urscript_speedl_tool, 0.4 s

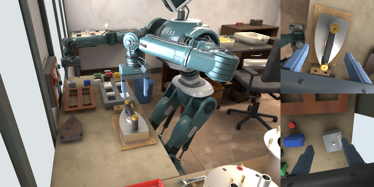R -428 485 1217, -1 100 0, -90 -1 -44, 58. L -22 365 726, 0 100 0, -96 0 -26, 75. Base. Camera 560, 0 45 89, 100 0 0

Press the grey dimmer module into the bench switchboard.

speedl(in_tool([-0.022, 0.021, 0.004, 0.01, 0.01, -0.01]), a=5) # right
rq_move(121) # right
speedl(in_tool([0.000, 0.000, 0.000, 0.00, 0.00, 0.00]), a=5) # left
rq_move(82) # left
set_base([0.000, 0.000, 0.000])
